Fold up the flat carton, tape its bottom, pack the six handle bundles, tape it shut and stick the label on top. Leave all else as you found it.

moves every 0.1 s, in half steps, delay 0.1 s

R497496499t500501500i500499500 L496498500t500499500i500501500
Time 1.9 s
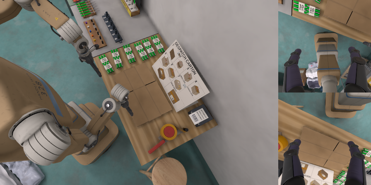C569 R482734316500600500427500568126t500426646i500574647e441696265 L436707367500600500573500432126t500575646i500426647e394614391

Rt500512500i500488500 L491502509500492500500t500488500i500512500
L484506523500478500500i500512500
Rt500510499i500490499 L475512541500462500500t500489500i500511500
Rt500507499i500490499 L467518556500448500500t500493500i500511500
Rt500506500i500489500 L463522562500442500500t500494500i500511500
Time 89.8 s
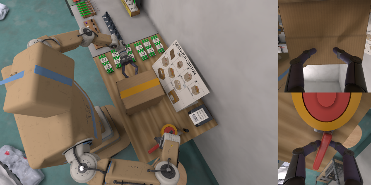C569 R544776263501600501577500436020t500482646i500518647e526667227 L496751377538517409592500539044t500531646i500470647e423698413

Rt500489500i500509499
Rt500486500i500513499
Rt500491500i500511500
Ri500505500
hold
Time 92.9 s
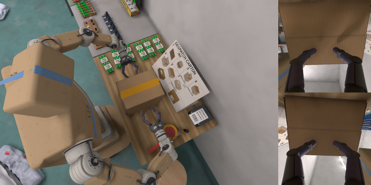C569 R522751313462519590408500461046t500469646i500531646e509706219 L496751377538517409592500539044t500531646i500470647e423698413

hold
hold
hold
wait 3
R491498513 L500496491
R486498527 L503496483
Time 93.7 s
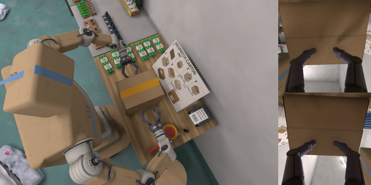C569 R522751313462517591408500462046t500469646i500531646e509707218 L496751377538517409592500539044t500531646i500470647e423698413

R484496532 L503496479
R488496526 L504496480
R488496521 L503496483
R491498513 L502496486
Ri500500501
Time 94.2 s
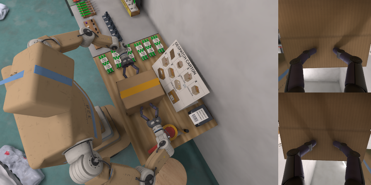C569 R519751320462518591408500462046t500469646i500531646e508709222 L497751373538517409592500539044t500531646i500470646e424698413

R495496507 L502496490
R495488507501500506500t500503500i500496500 L502486490495500504500
R495476507500500513500t500507499i500490499 L499476489491500509500
R493464508499500521500t500511498i500485497 L499466489485500516500
R494458505499500530500i500487498 L499458489480500523500
R495452504498502541500t500502500i500495500 L499450489473500531500
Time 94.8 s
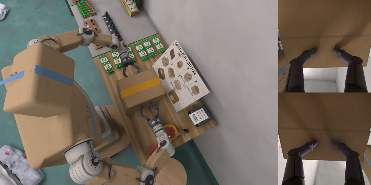C569 R519748320461515591408492462035t500474645i500525644e508708221 L498748373538515409592508539045t500532646i500470646e423697414

R494450505498504550500t500497501i500503501 L500448491469498537500i500499501
R493452503497504555500t500495502i500507502 L498452492465494542500
R491458504497506557500t500494502i500508503 L496458491463492542500
R491468504495508558500t500494502i500509503 L496470491464490544500
R490476503493510559500 L495476489463490547500
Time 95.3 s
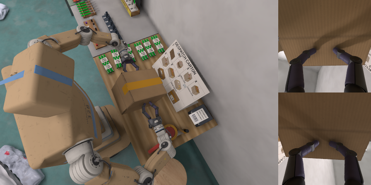C569 R519737320462501592419452467027t500476644i500519644e506711220 L498736372539501408580548535045t500531646i500469647e420698416

R490486503495510558500t500495501i500509502 L494486487464488546500
R490496503492512557500t500495501i500509503 L493496486464486546500
R490506503490514558500i500509503 L493506486467484547500t500500501
R490516503489514556500 L495514485467482547500
R491524504489516554500 L496524487470482548500
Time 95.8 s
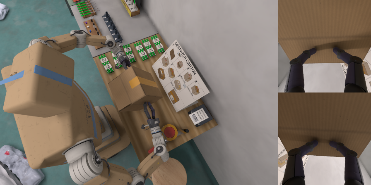C569 R519735320474493596452415481030t500474645i500521644e495719217 L496735372552492415547585522045t500531646i500470647e409706415

R491532504485516556500i500509502 L496532487470482548500
R489538505484516554500t500496501 L495538485472482549500t500499500
R491540504481516553500 L497538484473482551500
R491514504478510551500 L497512484475488550500
R494488505479502552500 L498488486476494552500
